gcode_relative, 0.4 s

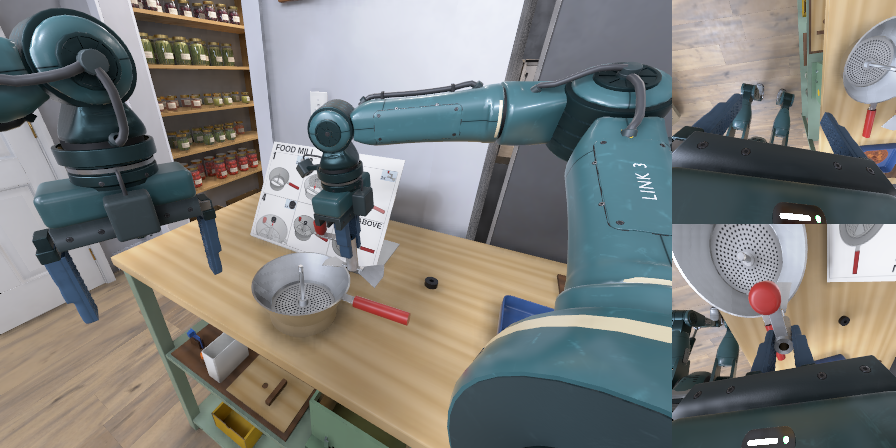R 417 -347 182, -2 -16 -99, 35 -93 14, 22. L 412 -60 251, 0 0 -100, 0 -100 0, 110. Base. Camera 100 -57 452, 69 -56 -47, -63 -78 0

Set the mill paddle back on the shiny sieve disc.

T1 G91 G1 X60.9 Y41.7 Z2.6 A5.7 B-0.3 C0.0 S0.0
